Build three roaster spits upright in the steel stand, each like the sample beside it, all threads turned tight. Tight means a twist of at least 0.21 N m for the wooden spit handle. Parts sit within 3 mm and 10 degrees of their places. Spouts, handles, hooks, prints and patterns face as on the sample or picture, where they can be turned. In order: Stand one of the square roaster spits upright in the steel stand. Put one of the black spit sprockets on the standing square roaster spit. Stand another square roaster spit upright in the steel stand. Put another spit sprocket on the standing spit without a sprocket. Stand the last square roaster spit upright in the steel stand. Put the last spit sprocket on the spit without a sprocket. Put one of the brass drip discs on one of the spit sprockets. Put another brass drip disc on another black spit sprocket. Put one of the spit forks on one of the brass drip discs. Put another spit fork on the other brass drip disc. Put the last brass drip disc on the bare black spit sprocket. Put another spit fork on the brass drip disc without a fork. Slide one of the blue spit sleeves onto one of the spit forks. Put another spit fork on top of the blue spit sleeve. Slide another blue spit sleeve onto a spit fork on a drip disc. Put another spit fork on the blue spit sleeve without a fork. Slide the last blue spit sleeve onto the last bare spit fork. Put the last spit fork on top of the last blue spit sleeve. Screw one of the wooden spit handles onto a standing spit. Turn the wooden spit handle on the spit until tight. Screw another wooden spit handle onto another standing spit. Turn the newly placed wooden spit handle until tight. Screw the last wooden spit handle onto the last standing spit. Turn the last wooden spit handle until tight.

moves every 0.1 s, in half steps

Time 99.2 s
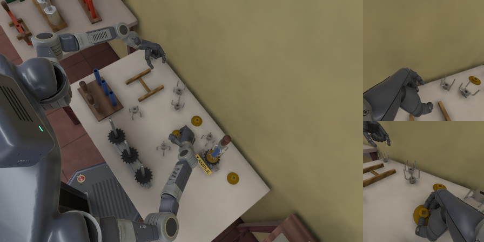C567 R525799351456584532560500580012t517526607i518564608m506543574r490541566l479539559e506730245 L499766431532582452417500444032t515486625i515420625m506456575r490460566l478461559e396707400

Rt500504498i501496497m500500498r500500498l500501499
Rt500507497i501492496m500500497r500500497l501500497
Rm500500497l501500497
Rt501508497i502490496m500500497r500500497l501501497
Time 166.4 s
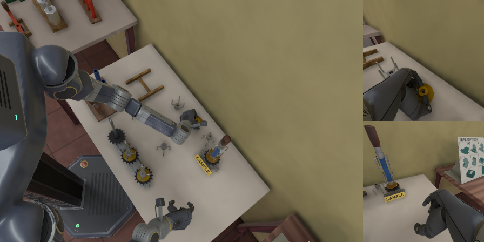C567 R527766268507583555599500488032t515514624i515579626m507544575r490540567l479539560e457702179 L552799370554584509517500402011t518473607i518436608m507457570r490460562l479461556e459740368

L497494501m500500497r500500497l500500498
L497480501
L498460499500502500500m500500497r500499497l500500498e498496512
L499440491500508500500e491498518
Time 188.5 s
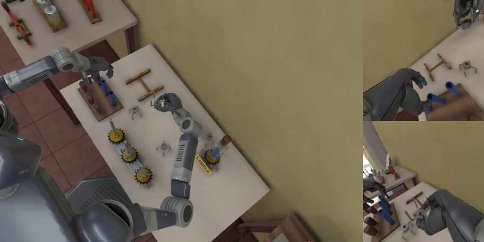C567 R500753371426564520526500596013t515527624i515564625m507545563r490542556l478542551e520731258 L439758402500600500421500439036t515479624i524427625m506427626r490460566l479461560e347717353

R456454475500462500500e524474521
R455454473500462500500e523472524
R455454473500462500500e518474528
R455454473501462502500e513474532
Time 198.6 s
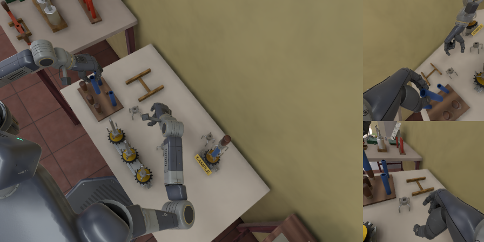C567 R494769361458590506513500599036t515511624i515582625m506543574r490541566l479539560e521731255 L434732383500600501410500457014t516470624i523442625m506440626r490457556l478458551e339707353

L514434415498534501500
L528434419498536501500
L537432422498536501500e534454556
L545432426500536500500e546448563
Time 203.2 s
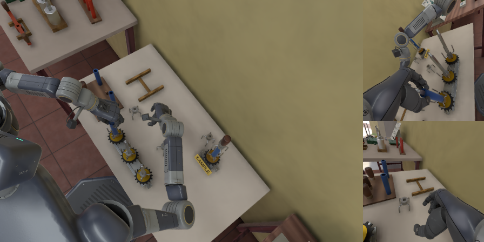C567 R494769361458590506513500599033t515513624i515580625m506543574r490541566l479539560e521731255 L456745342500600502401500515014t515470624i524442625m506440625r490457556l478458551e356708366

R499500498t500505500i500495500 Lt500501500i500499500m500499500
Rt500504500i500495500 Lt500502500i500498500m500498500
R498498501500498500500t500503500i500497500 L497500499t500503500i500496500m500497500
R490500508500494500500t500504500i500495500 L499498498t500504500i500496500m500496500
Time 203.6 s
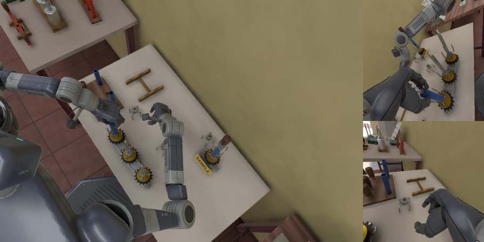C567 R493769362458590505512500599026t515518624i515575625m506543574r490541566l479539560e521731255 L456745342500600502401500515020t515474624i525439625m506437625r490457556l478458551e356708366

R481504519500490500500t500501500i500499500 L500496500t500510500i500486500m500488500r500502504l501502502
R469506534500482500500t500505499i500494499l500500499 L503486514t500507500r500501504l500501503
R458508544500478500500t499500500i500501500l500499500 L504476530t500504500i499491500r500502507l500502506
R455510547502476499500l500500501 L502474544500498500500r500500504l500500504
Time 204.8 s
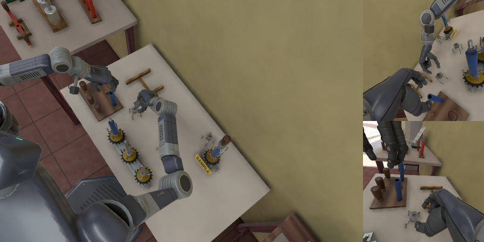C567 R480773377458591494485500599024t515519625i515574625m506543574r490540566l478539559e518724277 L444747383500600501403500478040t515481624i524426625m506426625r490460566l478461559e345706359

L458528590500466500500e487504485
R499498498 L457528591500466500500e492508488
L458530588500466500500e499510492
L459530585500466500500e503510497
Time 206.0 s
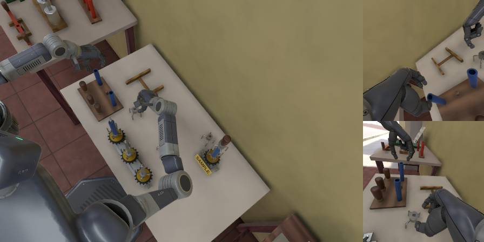C567 R479773377458591494485500599024t515519625i515574625m506543574r490540566l478539559e518724277 L429758416500600500421500439040t515481624i524426625m506426625r490460566l478461560e344709356

R491512497 L499498498
R481526494e492506503
R477532493e492508501
R481532494
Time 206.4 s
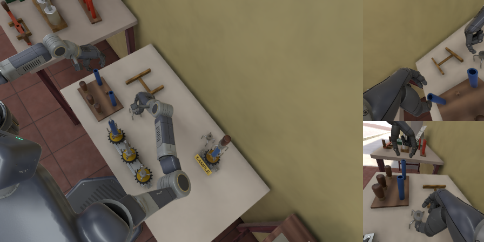C567 R475779376458591494485500599024t515519625i515574625m506543574r490540566l478539559e516725277 L428758416500600500420500439040t515481624i524426625m506426625r490460566l478461560e343709356

R488528496
R494522496
R499510496
R501502497
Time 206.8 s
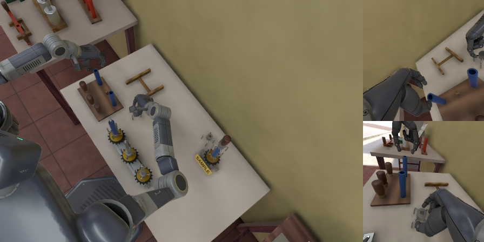C567 R474783376458591494485500599024t515519625i515574625m506543574r490540566l478539559e514727277 L428758416500600500420500439040t515481624i524426625m506426625r490460566l478461560e343709356

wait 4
Rt500506500i500496500
hold
Rt500506500i500496500
Rt500505500i500496500
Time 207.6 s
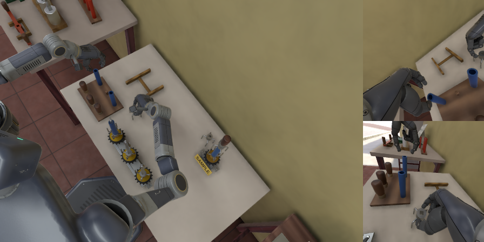C567 R474783376458591494485500599017t515525625i516570625m506543574r490540566l478539559e514727277 L428758416500600500420500439040t515481624i524426625m506426625r490460566l478461560e343709356

Rt500505500i500496500
Rt500505500i500496500
Rt500501500i499500500
Rt500506498i500494498r500500499
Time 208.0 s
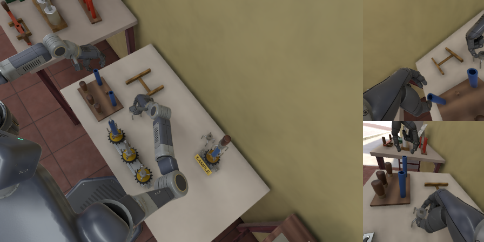C567 R474783376458591494485500599013t515528625i515568626m506543574r490540566l478539559e514727277 L428758416500600500420500439040t515481624i524426625m506426625r490460566l478461560e343709356

Rt501513496i502487496m500500497r500500497l501500497
Rt501517494i502483495
Rm500500497r500500497
Rt501516495m500500497r500500497l501501498
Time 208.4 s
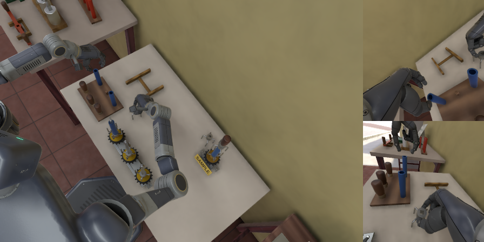C567 R474783376458591494485500599010t515530624i515567625m506543571r490540563l479539557e514727277 L428758416500600500420500439040t515481624i524426625m506426625r490460566l478461560e343709356

Rm500500497l501501498
Rm500500497r500500497l500500498
R501488497m500500497l500500498
R499468496m500500497r500501497l500500498
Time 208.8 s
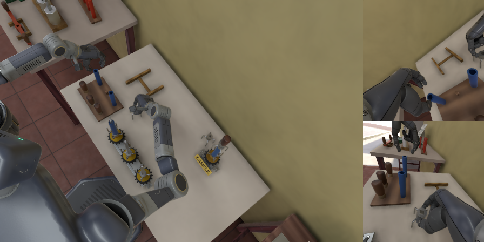C567 R474782376458591494485500599010t515530624i515567625m506543567r490540559l479540554e515727277 L428758416500600500420500439040t515481624i524426625m506426625r490460566l478461560e343709356

R498446494
R497430491500498500500m500501498r500501498l500501498
R495420485e527476499
R491414480500496500500e527472499
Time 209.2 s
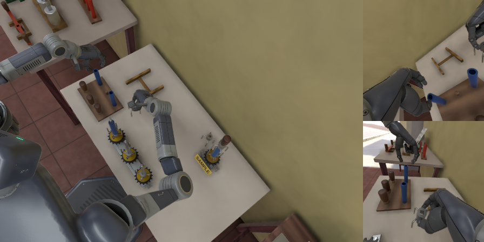C567 R474768375458591494484500599011t515530624i515567625m506544564r490541557l478541552e519724276 L428758416500600500420500439040t515481624i524426625m506426625r490460566l478461560e343709356

R488412477500494500500m500501499r499501499l500501499e525474500
R487410475500492500500e524472502
R486406471500492500500e523470505
R483402470500492500500e522468508
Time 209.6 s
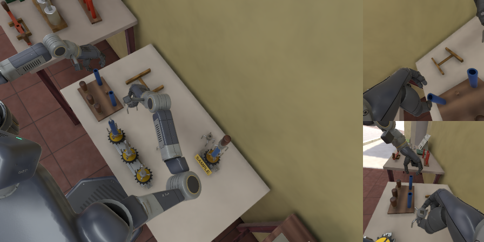C567 R471748369459591492480500598011t515530624i515567625m506545563r490542556l478542551e525718276 L428758416500600499420500439040t515481624i524426625m506426625r490460566l478461560e343709356

R482402466498492501500e522464509
R482400464499490503500e521460512
R480400460501490502500e519460513
R477402457500490500500e517458513
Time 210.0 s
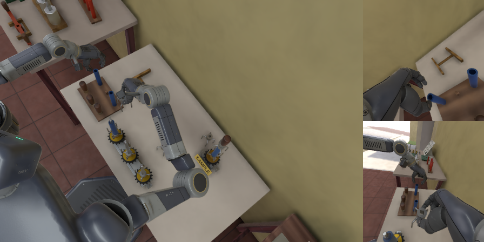C567 R467727362459591489473500596011t515530624i515567625m506545563r490542556l478542551e530709278 L428758416500600499420500439040t515481624i524426625m506426625r490460566l478461560e343709356

R475414451500490500500e515462512
R472430448500488500500e511472507
R475456449498490501500e507486502
R480486458498492501500e504500494
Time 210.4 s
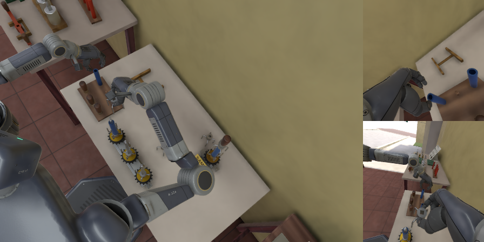C567 R461712351461591486466500594011t515530624i515567625m506545563r490542556l478542551e532703279 L428758416500600500420500439040t515481624i524426625m506426625r490460566l478461560e343709356

R487502473e501508491
R493504485e500508494
Re499502498
hold
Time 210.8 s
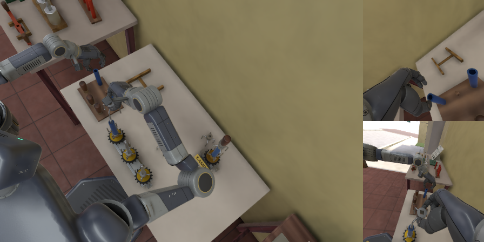C567 R459712348461591485464500593011t515530624i515567625m506545563r490542556l478542551e532704278 L429758416500600499420500439040t515481624i524426625m506426625r490460566l478461560e344709356

hold
R494504483501496502500
R487508468503494503500
R487514468
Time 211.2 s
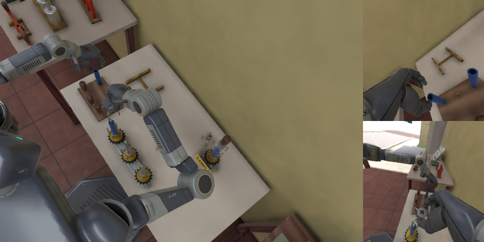C567 R458713345460590484462499592011t515530624i515567625m506545563r490542556l478542551e532706276 L428758416500600499420500439040t515481624i524426625m506426625r490460566l478461560e344709356

R490522478503498501500
R494536487
R498548494
R501550497e494526481
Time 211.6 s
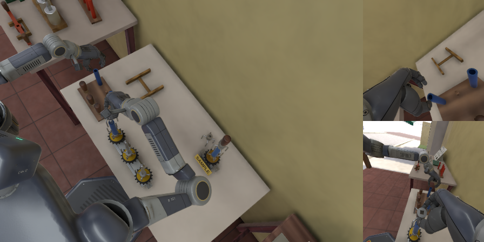C567 R456721342460590485461498592011t515530624i515567625m506545563r490542556l478542551e531713272 L428758416500600500420500439040t515481624i524426625m506426625r490460566l478461560e344709356

R501546497e496520482
R501536496t500515495i503483495r500501500
R501526496
R501522497
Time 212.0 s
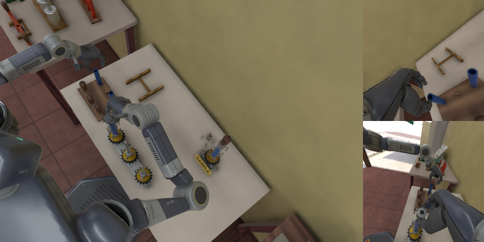C567 R456730342460590485461498592011t514530624i515567625m506545563r490543556l478542551e530717268 L428758416500600500420500439040t515481624i524426625m506426625r490460566l478461560e343709356

R499522498
R499522498
R501522497
R501520496
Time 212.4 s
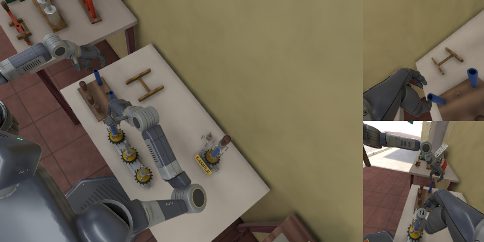C567 R456735342460590485461498592011t514529624i515566625m506545563r490543556l478542551e528720266 L428758416500600500420500439040t515481624i524426625m506426625r490460566l478461560e343709356

R501518496
R501510497t502516496i502484496
hold
hold
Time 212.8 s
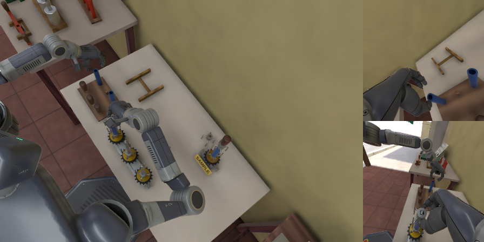C567 R456738342460590485461498592011t514530624i515567625m506545563r490543556l478542551e527721265 L428758416500600500420500439040t515481624i524426625m506426625r490460566l478461560e344709356

hold
R499502498t502512497i502488497 L497512497501498502500
Rt501504499i501496499 L492526494501496502500t501495500i500502500m500502500
Rt500499500i500501500 L492532494t500498500
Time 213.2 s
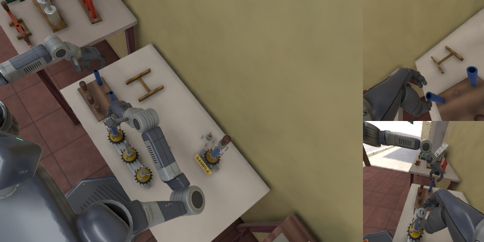C567 R456738342460590485461498592012t515529624i515567625m506545563r490543556l478542551e527721265 L428761416499600500421499438039t515480624i524426625m506426625r490460566l478461560e344710355

Rt499498500i500502500 L492532496502498499500t501494499i500503500m500502500
Rt499497500i500503500 L495528497t500501500i500501500
R503496497t499496500i500504500 L499520496
R511482501t500492500i500506500m500499505r500499502l500498504 L501510496i500499500m500499500
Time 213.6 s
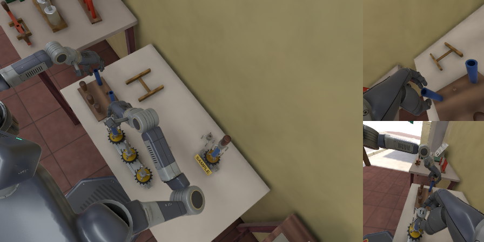C567 R456738342460590485461498592017t514526624i515571625m506545563r490543556l478542551e527721265 L427768416500600500422500437035t515478624i524428625m506428625r490460566l478461560e344714353

R523468505i500503500m500500506r500498506l500499503
R532466508499502498500t501496500m500500506r500499504l501498506
R539470508499508498500m500500505l501500503
R552480504496518495500m500499505r500500502l500500503e520478489
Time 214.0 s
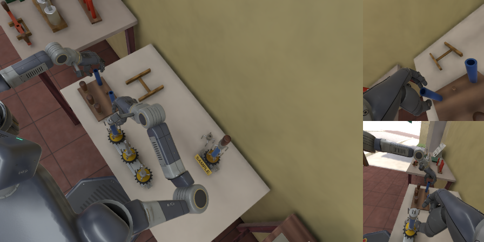C567 R463731344460591486464499593024t515520624i515574625m506545570r490541561l478540556e530717266 L427768416500600500422500438037t515479624i524428625m506427625r490460566l478461560e344714352

R564490502496526493500l500500502e520480478
R567498499495528491500r500500502
R568504496495530491500m500500501r500500502l501500501
R566508497494532489500r500500502l501500501
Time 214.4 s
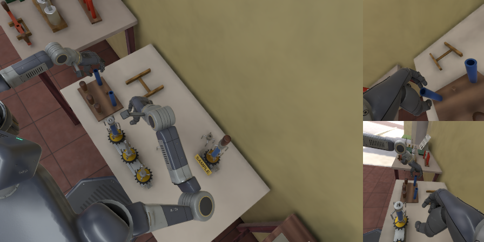C567 R478731345463592490484504599024t515520624i515574625m506544574r490541563l478540558e534715260 L427768416500600500422500438037t515479624i524428625m506427625r490460566l478461560e344714352

R566510497494534489500 L499498498
R566512497494534489500r500499501
R566512497494534489500r500499501
R564514495494534489500e509490482
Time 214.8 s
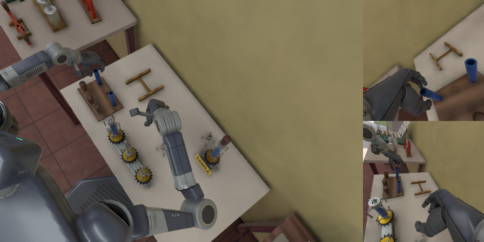C567 R493734345469595495511509599024t515520624i515574625m506544574r490540565l479540559e535714255 L427768416500600500422500438037t515479624i524428625m506427625r490460566l478461560e344714352

R566514495494534489500r500500501e509488484
R566514497494534489500e507492489
R566514497494534489500e504494494
R566516495494536489500e503494497
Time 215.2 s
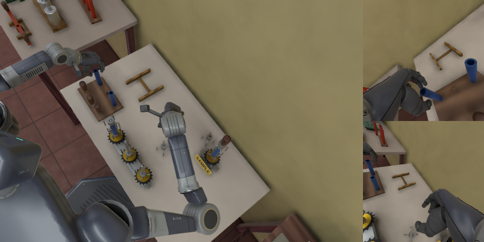C567 R508737345475597498537512592024t515520624i515574625m506544574r490540566l479540559e537712252 L427768416500600500422500438037t515479624i524428625m506427625r490460566l478461560e344714352

R566516495494536489500e504494499
R565514497494534489500e503492503
R565514497492534490500
R565516497492534490500
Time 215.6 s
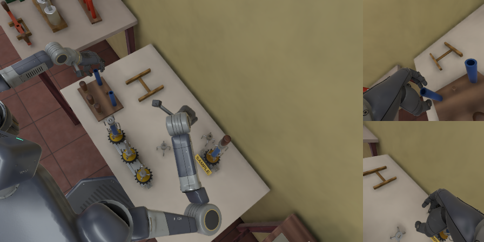C567 R523741344482598499562512578024t515520624i515574625m506544574r490540566l479540559e538711252 L427768416500600500422500438037t515479624i524428625m506427625r490460566l478461560e344714352

R566516497494534487500
R566514497494534487500
R565514497494536489500
R565516497494536489500e504488518
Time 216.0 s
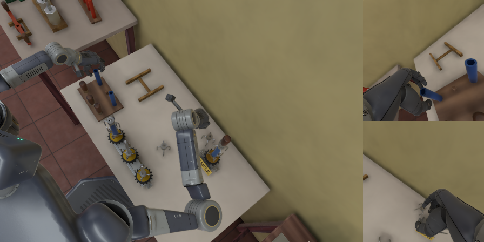C567 R538744344490599498581510558024t515520624i515574625m506544574r490540566l479540559e538710254 L427768416500600500422500438037t515479624i524428625m506427625r490460566l478461560e344714352

R565516497494534489500
R565514497494534489500
R565514497494534489500
R558512497494530489500
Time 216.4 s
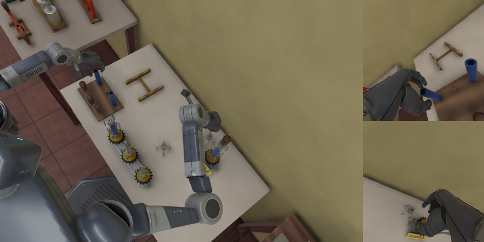C567 R553748344496600495594505534024t515520624i515574625m506544574r490540566l479540559e538708259 L427768416500600500422500438037t515479624i524428625m506427625r490460566l478461560e344714352

R551512495495528491500
R544510498497524492500
R534508499497518492500
R518502498
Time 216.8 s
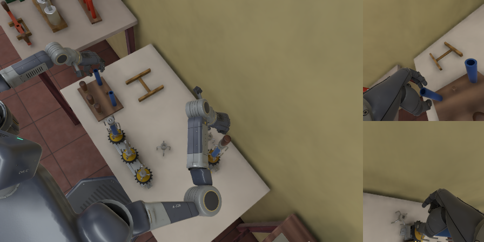C567 R563751344501600492599500516024t515520624i515574625m506544574r490540566l479540559e537707264 L427768416500600500422500438037t515479624i524428625m506427625r490460566l478461560e344714352

R505500496e503492503
R501498496500500500500
hold
Lt500496500i500504500m500503500
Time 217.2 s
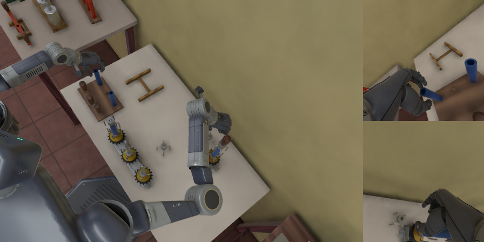C567 R564751343501600491599500515024t515520624i515574625m506544574r490540566l479540559e538706264 L427768416500600500422500438037t515479624i524428625m506427625r490460566l478461560e344714352

Lt500495500i500505500m500504500
Lt500495500i500505500m500504500
Lt500496500i500505500m500504500
Lt500496500i500505500m500504500
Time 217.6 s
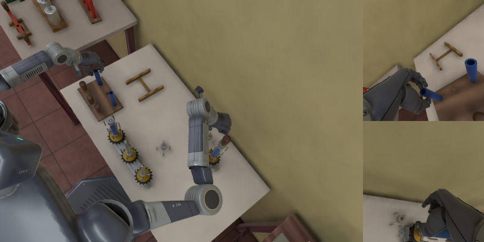C567 R564751343501600491599500515024t515520624i515574625m506544574r490540566l479540559e538706264 L427768416500600500422500438026t515473624i524434625m506432625r490460566l478461560e344714352

R499500498 Lt500496500i500505500m500504500
Lt500496500i500505500m500504500
Lt500496500i500505500m500504500
Lt500501500i500500499m500504501
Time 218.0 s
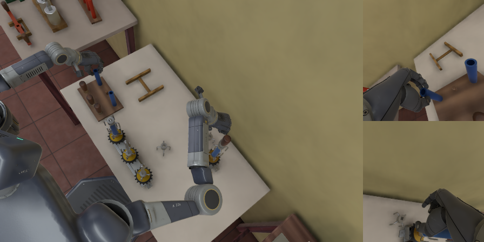C567 R564751344501600491599500515024t515520624i515574625m506544574r490540566l479540559e538706265 L427768416500600500422500438018t515470625i524438626m506437625r490460566l478461560e344714352

Lm500504500
Lt500494498i499504499m500500499
Lt501487497i499508499m500502498r500500498l501499498
Li499507499r500500497
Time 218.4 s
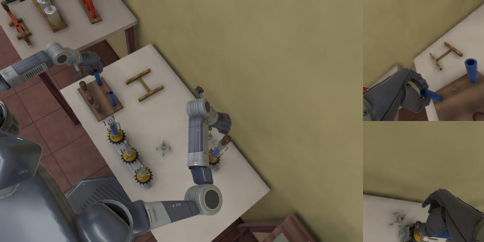C567 R564751344501600491599500515024t515520624i515574625m506544574r490540566l479540559e538706265 L427768416500600500422500438016t515469624i524439626m506438625r490460565l479461559e344714352

Lt501488497i499507498m500504498r500500497l501499497
Li499508498m500505498r500500497
Lt501488497r500500497l500500498
L499494498r500500497l500500498
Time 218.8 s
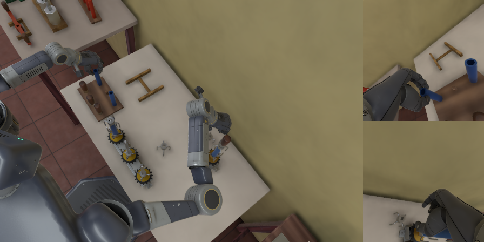C567 R564751344501600491599500515024t515520624i515574625m506544574r490540566l479540559e538706265 L427768416500600500422500438014t515468624i525440626m506438625r490460561l479460556e344714352

L499478498i498507497r500500497l500500498e497484511
L501456497t502487496r500499497l500499498
L502440493i498508497m500506498l500499498
L507430489500502500500t502486496r500499498l500499498
